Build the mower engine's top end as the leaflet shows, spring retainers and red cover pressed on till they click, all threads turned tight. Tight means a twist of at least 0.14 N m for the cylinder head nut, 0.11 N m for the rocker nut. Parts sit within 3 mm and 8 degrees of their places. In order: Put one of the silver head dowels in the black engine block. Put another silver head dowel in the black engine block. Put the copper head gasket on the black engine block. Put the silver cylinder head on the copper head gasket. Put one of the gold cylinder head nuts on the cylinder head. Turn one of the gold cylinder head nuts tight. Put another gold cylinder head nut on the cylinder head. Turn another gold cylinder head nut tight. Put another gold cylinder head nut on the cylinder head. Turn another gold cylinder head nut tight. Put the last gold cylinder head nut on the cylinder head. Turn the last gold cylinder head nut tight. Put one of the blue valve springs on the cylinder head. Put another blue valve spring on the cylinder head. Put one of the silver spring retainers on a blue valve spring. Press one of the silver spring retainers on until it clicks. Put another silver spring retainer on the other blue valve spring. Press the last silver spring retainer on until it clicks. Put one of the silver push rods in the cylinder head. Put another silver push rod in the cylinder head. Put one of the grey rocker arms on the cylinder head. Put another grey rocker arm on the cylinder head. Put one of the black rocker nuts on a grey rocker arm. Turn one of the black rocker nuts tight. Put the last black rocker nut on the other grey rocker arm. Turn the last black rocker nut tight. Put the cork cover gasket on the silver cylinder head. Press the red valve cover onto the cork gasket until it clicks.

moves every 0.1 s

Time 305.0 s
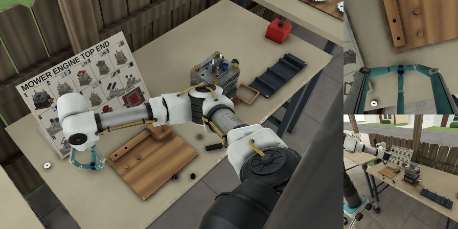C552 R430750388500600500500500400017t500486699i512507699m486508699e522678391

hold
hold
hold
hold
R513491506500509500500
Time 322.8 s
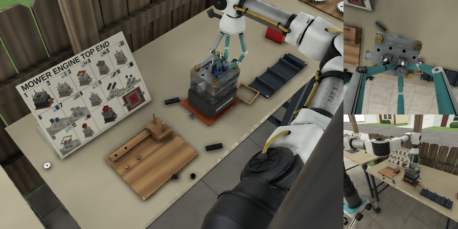C552 R547705464500600500591500542033t500477700i520512700m480511700e598633387

hold
hold
Rt500504500i497498500m503498500
Rt500506500i495497500m505497500
Rt500506500
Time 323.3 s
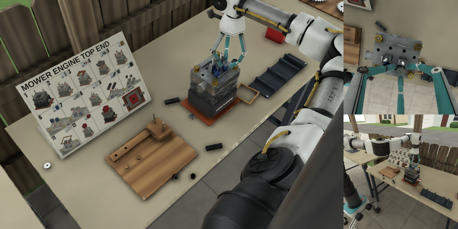C552 R547705464500600500591500542027t500481700i518510700m482510700e598633387

Rt500505500i495497500m505497500
Rt500509497i489494496m510494496
Rt500519493i477486490m523487490
Rt500512495i486491494m514492494
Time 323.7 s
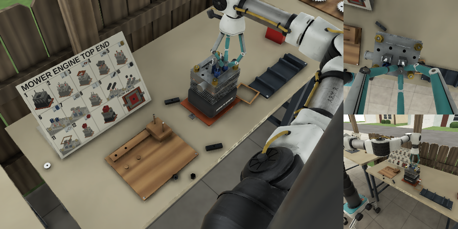C552 R546705464500600500591500542016t500486699i512508699m488507699e598633387

R500496499t500512496i486491494m514492495
R500495499t500514495i482489492m518490493
R500495499t500518493i478487490m522488490
Rt500520493i476486489m524487489
Rt500521492i475485488m525486488
Ri474484488m526486488
hold
Ri475485488
Rt500515495i481488492m520489492
Rt500505499i493496498m507496498
Rt500499500i501500500m499500500
Rt500499500i501501500m499501500
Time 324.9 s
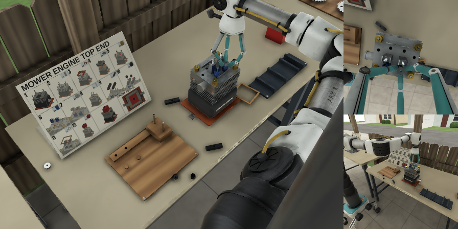C552 R546705464500600500591500542018t500484699i513508699m486507699e598633387

R500496498t500499499i502501499m499501499
Rt500499499m499501499
Rt500496500i505502500m496503500
Rt500495501i505502501
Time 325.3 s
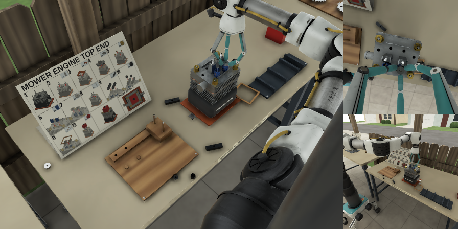C552 R547704464500600500591500542023t500482699i515509699m484509699e598633387

hold
hold
hold
hold
R500483498i501500500
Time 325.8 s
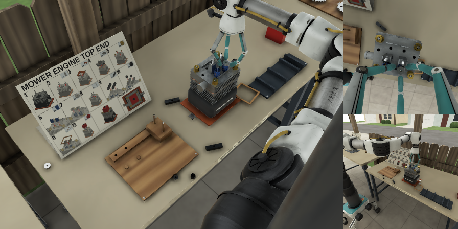C552 R547704464500600500591500542030t500478700i518511699m481510699e598633387

R499468498
R491454494
R479451488500498500500t500498500i502501500m498501500
R459463480500497500500
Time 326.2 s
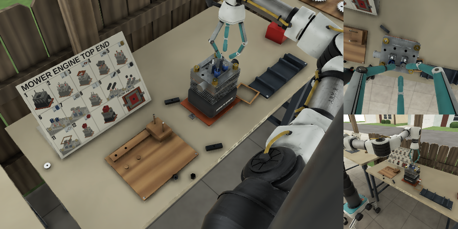C552 R543692463500600500590500543033t500477700i520512700m480511699e597633388

R442479472500495500500
R430496466500494500500
R424507464500494500500e469524517
R423513463500494500500e466524517
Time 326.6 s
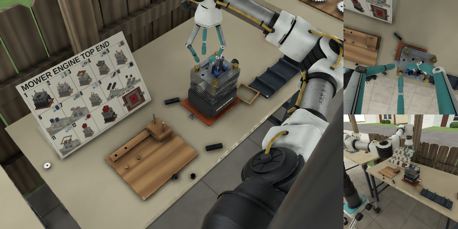C552 R522690453500600501588500548035t500476700i521512700m480512699e590639392

R422516463500494500500e460526518
R422516462499494500500e456527517
R422517462499494500500
R422517462500494500500e451524514
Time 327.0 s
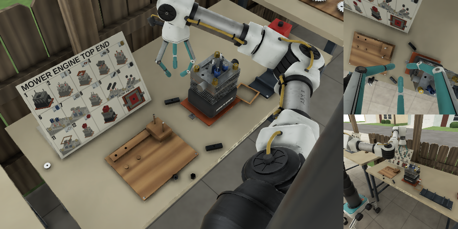C552 R498696442500600500584500554035t500476700i521512700m480512699e577647397

R422517462500494500500e449518513
R422517462500494501500e448512512
R422516463500494501500e446509510
R423517463500494501500e443509508
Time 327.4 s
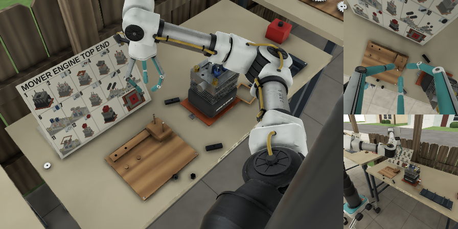C552 R474702431500600500581500559035t500476700i521512700m480512699e560652401

R423516463500494500500
R423517463500494500500
R422517463501494501500
R422517462501494501500
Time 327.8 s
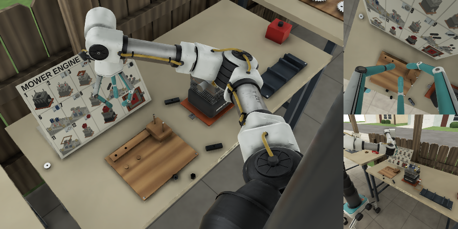C552 R450708420501600500577500564035t500476700i521512700m480512699e539657402

R423517462501494501500
R423517463500494501500e431509485
R423517463500493501500e430505482
R423517463500493501500
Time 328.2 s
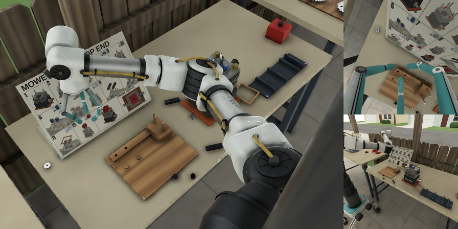C552 R426713408501600499572500569035t500476700i521512700m479512699e517660398

R423517462501494500500
R422516462501494501500
R424518463501494501500
R429521465501494501500
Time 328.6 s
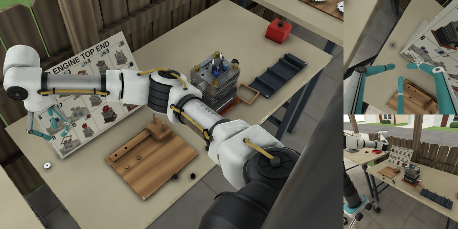C552 R402719397501600499567500574035t500476700i521512700m479512699e495660388

R438526470501495501500e441496459
R457535478
R476542488
R491547495
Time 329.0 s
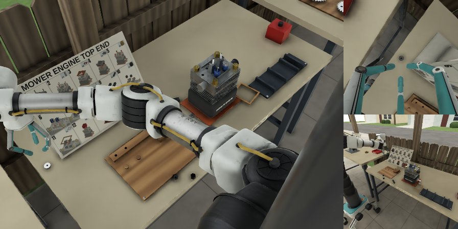C552 R388730391501600500565500576035t500476700i521512700m479512699e479661376

R498549498
R500549498
R501545498
R501532498
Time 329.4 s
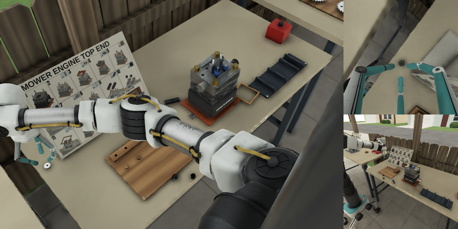C552 R388745391500600500565500576035t500476700i521512700m479512699e478667372

R501517499
hold
hold
hold
hold
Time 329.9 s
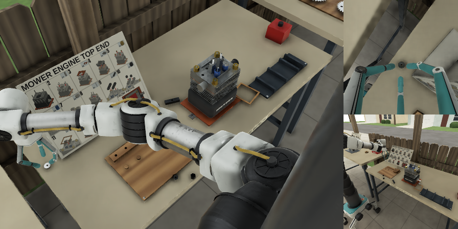C552 R388748391500600500565500576035t500476700i521512700m479512699e478669371

R499511499
R499522501
R499530501
R500528501
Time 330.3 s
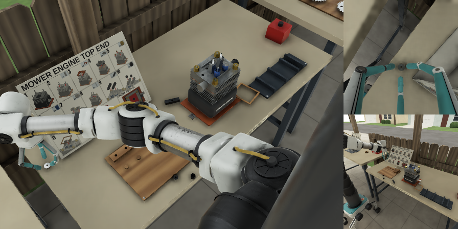C552 R388754391500600500565500576035t500476700i521512700m479512699e477671369

R500519499
hold
hold
hold
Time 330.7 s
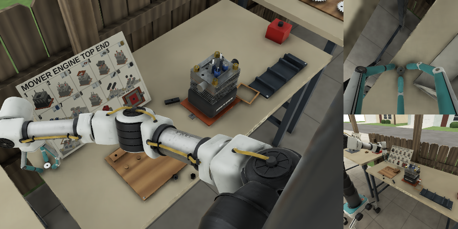C552 R387758391500600500565500576035t500476699i520512699m479512699e476672367

hold
Rt500505500i496497500m504498500
Rt500511500i491494500m509495500
Rm510495500
Rt500504499i495497499m505497499
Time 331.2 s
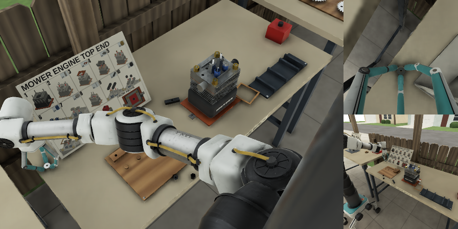C552 R387758391500600500565500576019t500485700i514508699m486508699e476672367

R502502499t500506498i492495497m508495497
Rt500508496i488494495m512494495
R501496498i489495496m511495496
R501485498t500509497i489494496m512494496
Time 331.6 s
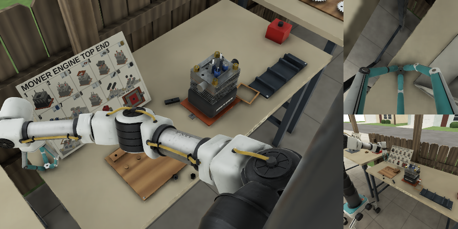C552 R387758391500600500565500576017t500486698i513507698m487507698e476672367

R501480499t500508498
R501481499m512493496
hold
hold
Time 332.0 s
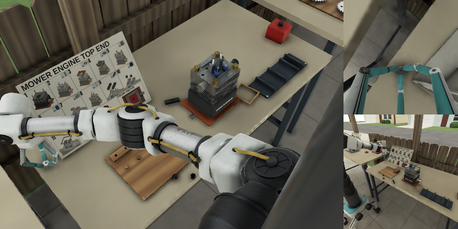C552 R388754392500600500565500576017t500486698i513507698m487508699e477671369

hold
hold
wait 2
Ri488495497
hold
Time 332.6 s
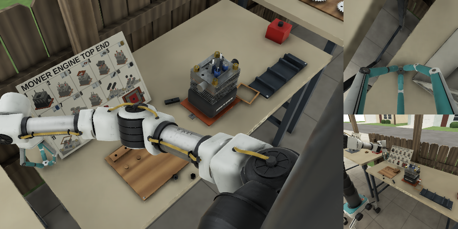C552 R388753391500600500565500576017t500486698i513507698m486508699e477671369

hold
R503482499500499500500
R506465500
R511444503500497500500e515482524
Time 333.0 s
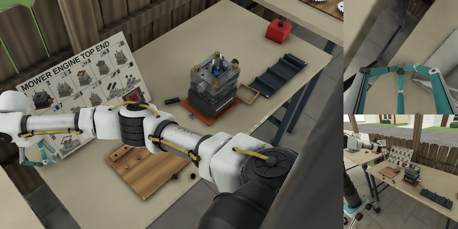C552 R388750391500600500564500577017t500486698i512508699m486507699e478670370

R520434507500496500500e522479531
R537440514500491500500
R554454521500487499500
R568467528500484499500
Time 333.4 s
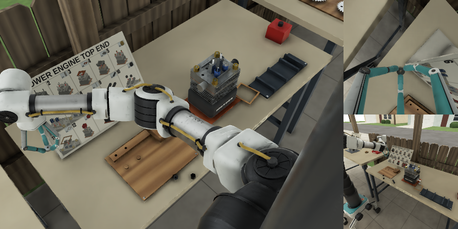C552 R397732395499600500558500581017t500486698i512508699m486507699e489666382

R574474530500483499500e569496540
R577476531500482499500
R578477530499482499500
R577477531499482499500
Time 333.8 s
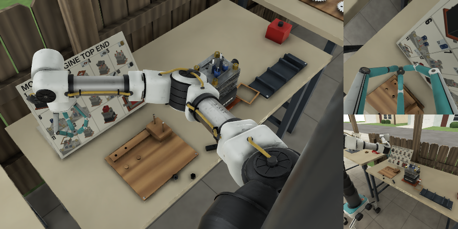C552 R420724406499600501542500591017t500486698i512508699m486507699e511665394

R577478530499482499500
R577478531500482499500
R577477530500482499500e571481514
R576477531500482499500
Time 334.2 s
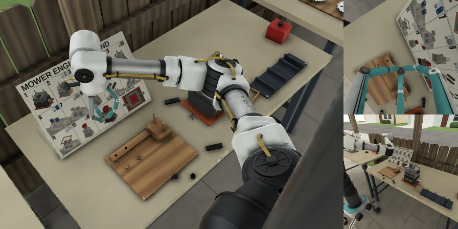C552 R444718416499600501524500597017t500486698i512508699m486507699e534661400

R576477530500482499500
R576477531499482499500
R576477530499482499500t500507498i489494495m514494495
R577477530499482499500
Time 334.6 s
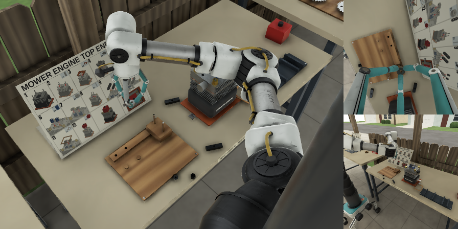C552 R467711426500600500505500600017t500486698i512508699m486508699e555654402

R576477530500482500500
R576477531500482500500
R576476531500482500500
R577477531500483499500
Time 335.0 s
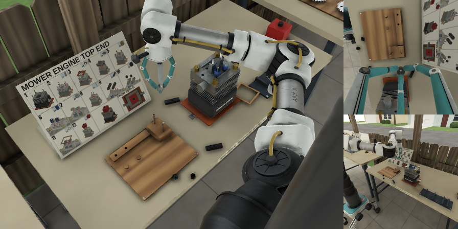C552 R491705436499600500485500599017t500486698i512507698m486508699e574647399

R577477531500483499500
R577477530500482499500
R576476530500482499500
R576477530500482499500
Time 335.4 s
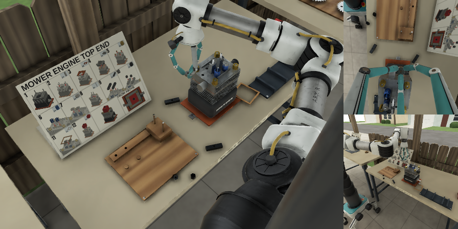C552 R515698447500600500467500594017t500486698i512507698m486508699e589639393

R574479529500483499500
R563489525501485500500
R549500519501488500500
R530514511
